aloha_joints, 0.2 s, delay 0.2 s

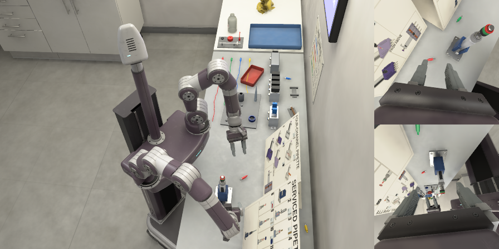R joints 0 43 25 74 -143 -77 29, 417 -55 226, -48 58 -66, -77 -64 -1, 94. L joints 40 -9 53 129 88 29 15, 282 233 205, 37 -31 -87, -63 -77 1, 45. Torso joints 775. Base. Camera 866 -647 1707, -47 44 -76, 76 64 -10
[0.690, -0.159, 0.930, 2.248, 1.527, 0.500, 0.270, 0.48, -0.008, 0.742, 0.431, 1.299, -2.499, -1.344, 0.503, 1.00, 0.775, 0.000, 0.000, 0.000]

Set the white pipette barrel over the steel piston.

[1.056, -0.144, 0.998, 2.195, 1.526, 0.490, 0.203, 0.48, -0.008, 0.742, 0.431, 1.299, -2.499, -1.344, 0.504, 1.00, 0.775, 0.000, 0.000, 0.000]
